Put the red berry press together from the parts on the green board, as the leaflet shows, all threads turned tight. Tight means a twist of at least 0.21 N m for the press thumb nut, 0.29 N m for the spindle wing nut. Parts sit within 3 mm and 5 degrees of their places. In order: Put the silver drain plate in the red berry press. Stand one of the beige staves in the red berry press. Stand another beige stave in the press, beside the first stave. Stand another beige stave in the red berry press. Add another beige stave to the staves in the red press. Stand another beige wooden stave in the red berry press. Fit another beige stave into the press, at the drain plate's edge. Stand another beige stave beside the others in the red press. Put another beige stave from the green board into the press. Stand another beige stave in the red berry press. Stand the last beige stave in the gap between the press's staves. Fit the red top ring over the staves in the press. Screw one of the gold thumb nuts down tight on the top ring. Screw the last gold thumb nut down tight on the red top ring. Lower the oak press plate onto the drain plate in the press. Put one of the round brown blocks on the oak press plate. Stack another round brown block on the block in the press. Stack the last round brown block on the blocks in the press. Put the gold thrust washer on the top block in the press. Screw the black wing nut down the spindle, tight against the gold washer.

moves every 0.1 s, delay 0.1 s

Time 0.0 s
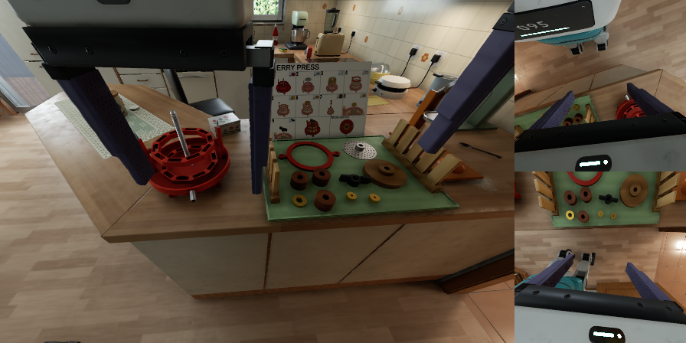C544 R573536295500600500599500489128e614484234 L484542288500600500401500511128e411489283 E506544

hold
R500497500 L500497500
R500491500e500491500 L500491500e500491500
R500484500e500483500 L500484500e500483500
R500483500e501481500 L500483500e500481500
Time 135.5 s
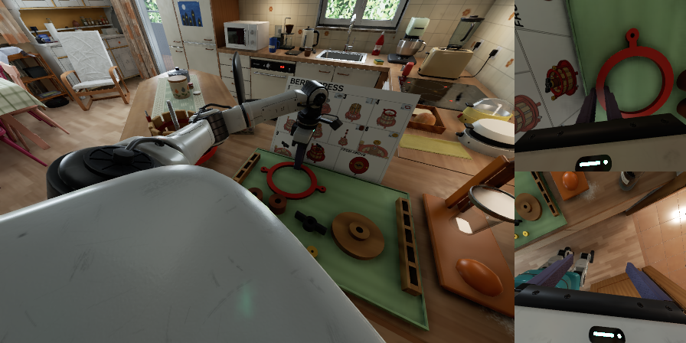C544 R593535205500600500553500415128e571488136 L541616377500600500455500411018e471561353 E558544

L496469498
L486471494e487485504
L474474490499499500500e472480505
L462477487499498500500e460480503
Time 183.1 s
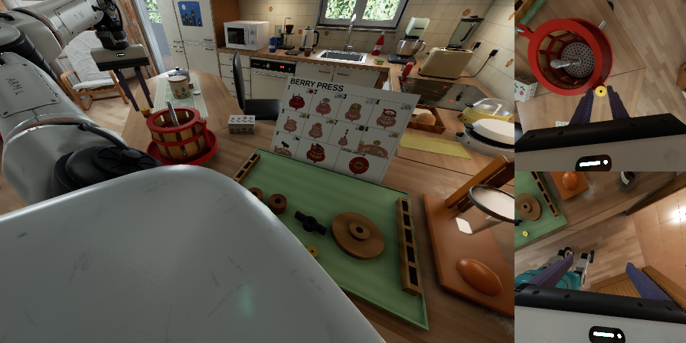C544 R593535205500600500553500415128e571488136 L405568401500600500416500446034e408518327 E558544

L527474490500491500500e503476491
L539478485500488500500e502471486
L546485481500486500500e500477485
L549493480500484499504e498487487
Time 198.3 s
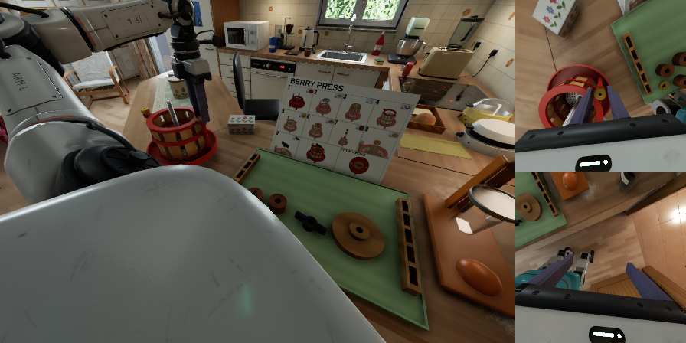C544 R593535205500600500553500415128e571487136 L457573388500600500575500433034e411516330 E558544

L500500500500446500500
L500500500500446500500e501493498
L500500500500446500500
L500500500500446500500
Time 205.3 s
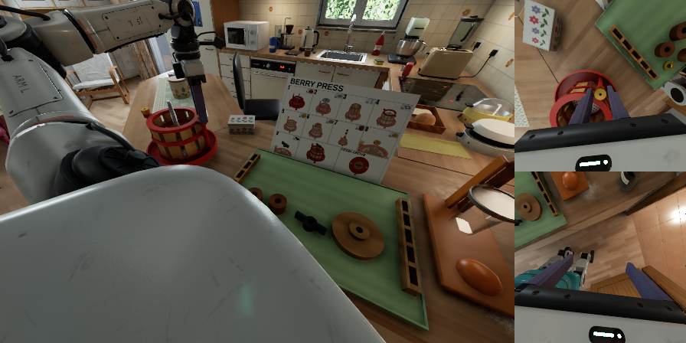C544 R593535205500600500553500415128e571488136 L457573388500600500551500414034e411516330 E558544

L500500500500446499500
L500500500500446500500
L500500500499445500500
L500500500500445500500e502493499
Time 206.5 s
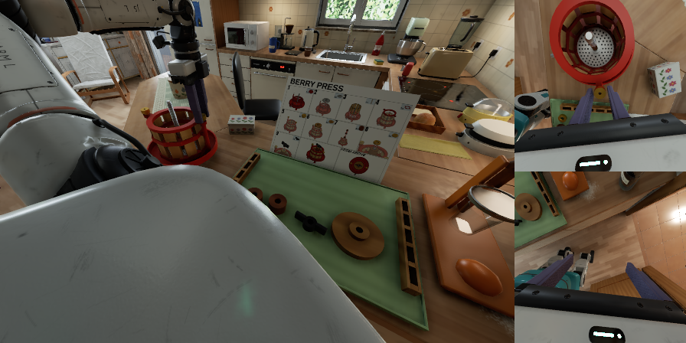C544 R593535205500600500553500415128e571488136 L457573388500600500514500599034e414504326 E558544

L500500500500450500500
L500500500500469500500
L500500500500489500500
hold
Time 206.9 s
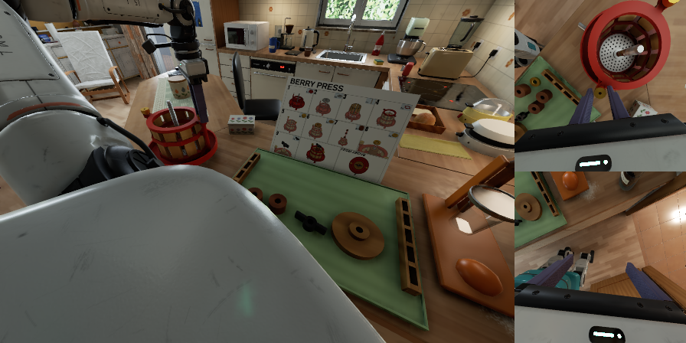C544 R593535205500600500553500415128e571488136 L457573388500600500449500586034e417499325 E558544

L500500500500500500481
hold
hold
hold
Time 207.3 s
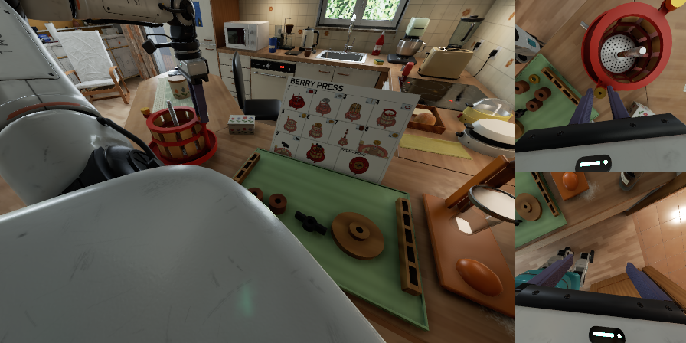C544 R593535205500600500553500415128e571488136 L457573388500600500447500585027e417498325 E558544

L500500500500504500500
L500500500500523500500
L500500500500543500500e492515504
L500500500500553500500
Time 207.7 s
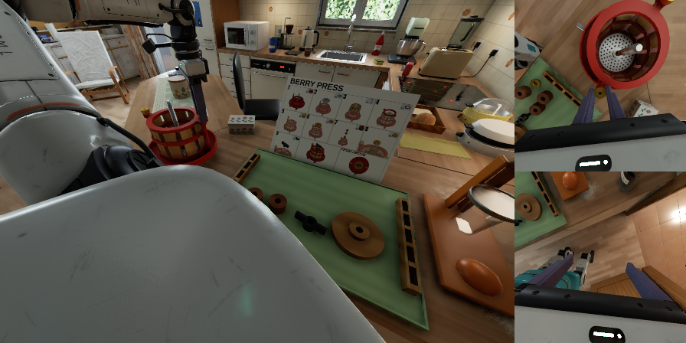C544 R593535205500600500553500415128e571488136 L457573388500600500460500592026e416499325 E558544

L500500500500554500500
L500500501500554500500
L500500501500555500500
L500500501500555499500
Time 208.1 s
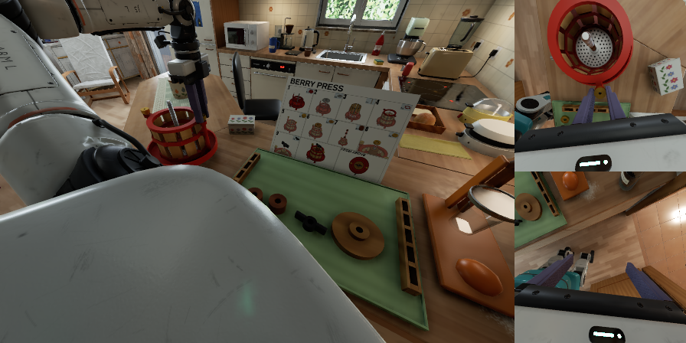C544 R593535205500600500553500415128e571488136 L457573388500600500539500592026e413506327 E558544

L500500501500554499500e495514503
L500500502500554500500
L500500502501554500500
L501500502501554499500
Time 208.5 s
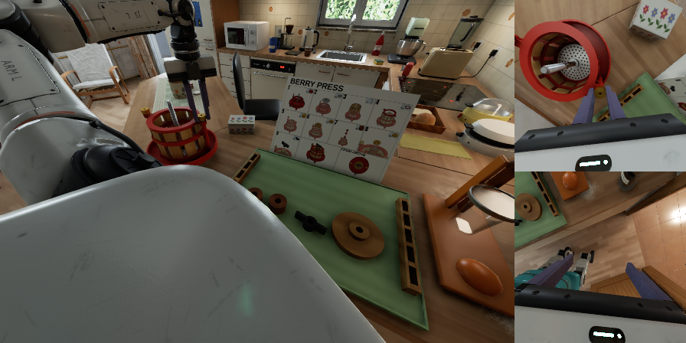C544 R593535205500600500553500415128e571488136 L457573388500600499594500534026e412511328 E558544

L501500502501554499500
L501500502501555499500
L501500502500555499500
L502500502500554499500e498511503
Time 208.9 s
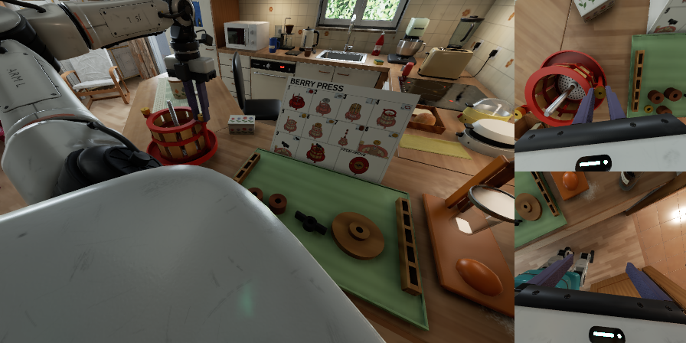C544 R593535205500600500553500415128e571488136 L456573388500600500589500454026e411514329 E558544

L502500502500554499500
L502500502500555499500
L502500501500555499500
L503500501500554499500
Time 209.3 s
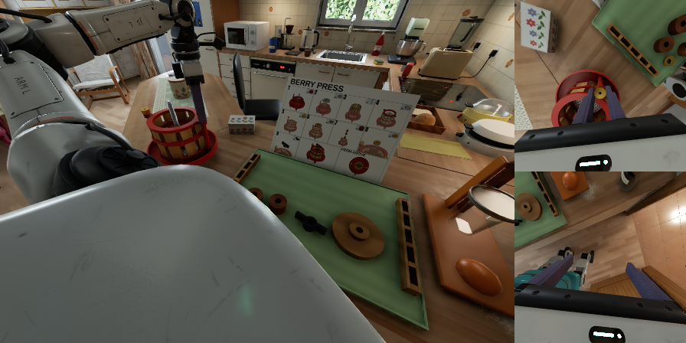C544 R593535205500600500553500415128e571488136 L456573388499600500527500404026e410518330 E558544

L503500501500554499500
L503500500500555499500e500509503
L503500500500555499500
L502500500499555499500
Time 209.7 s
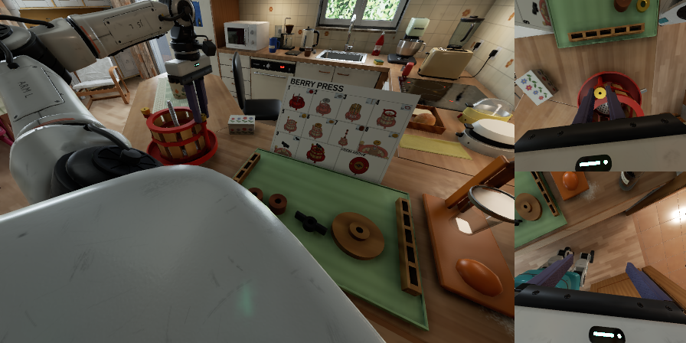C544 R593535205500600500553500415128e571488136 L456573388500600501448500415026e410520331 E558544

L502500500499554499500
L502500499500554499500
L502500499500555500500
L502500499500555500500
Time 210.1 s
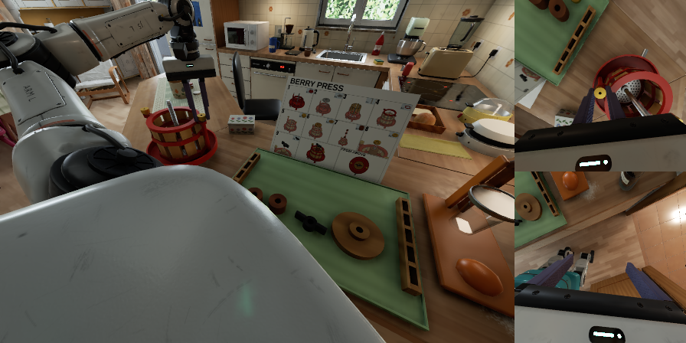C544 R593535205500600500553500415128e571487136 L456573388500600500402500480026e410522331 E558544

L501500499500551500510
L501500499500532500508e500506502
hold
hold
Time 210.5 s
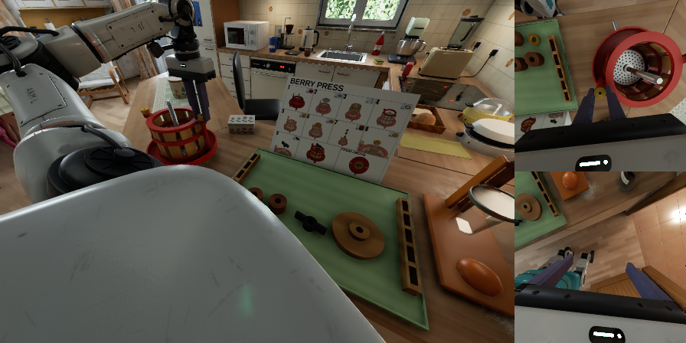C544 R593535205500600500553500415128e571487136 L457573388500600500411500546026e410524332 E558544

hold
hold
hold
hold
L500500500500477500500
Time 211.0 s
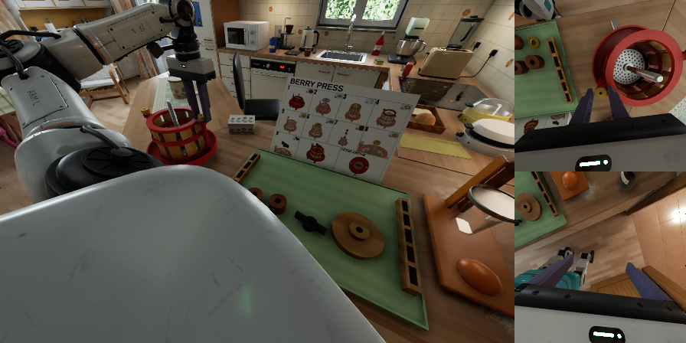C544 R593535205500600500553500415128e571488136 L457573388500600500412500547034e410524332 E558544

L500500500500454500500
L500500500500447500500
L500500500499446499500
L500500500499445499500
